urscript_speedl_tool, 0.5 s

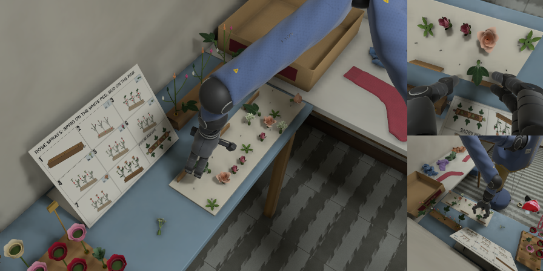R -8 1106 787, -11 97 19, -42 13 -90, 68, tips 0 -46 177, 15 45 178, -15 45 178. Base. Camera 1183, 0 78 62, 100 0 0

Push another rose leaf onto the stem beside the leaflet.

speedl(in_tool([0.008, 0.006, 0.035, 0.00, 0.00, 0.00]), a=5)
rq_move(140)
set_thumb([0.000, 0.000, 0.000])
set_index([0.000, 0.000, 0.000])
set_middle([0.000, 0.000, 0.000])
set_base([0.000, 0.000, 0.000])
